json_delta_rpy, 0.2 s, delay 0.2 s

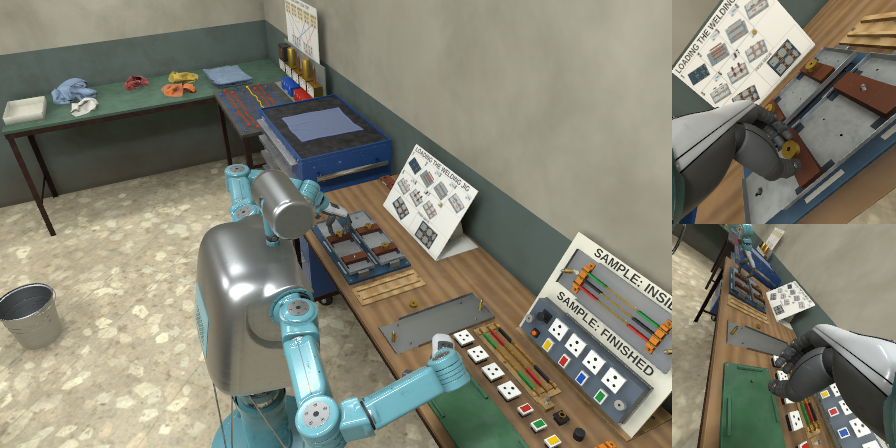R 391 -437 192, 15 21 -97, 55 79 26, 22, tips 15 29 124, 22 65 125, 4 65 125. L 448 342 67, -1 0 -100, -100 5 1, 31, tips 15 -23 124, 24 -70 125, 6 -69 125. Base. Camera -128 -1109 1198, 30 76 -57, 92 -39 -4

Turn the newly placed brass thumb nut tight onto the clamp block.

{"left": {"position": {"x": -0.5, "y": -0.2, "z": -1.4}, "rotation": {"roll": 0.2, "pitch": -0.4, "yaw": 22.8}}}
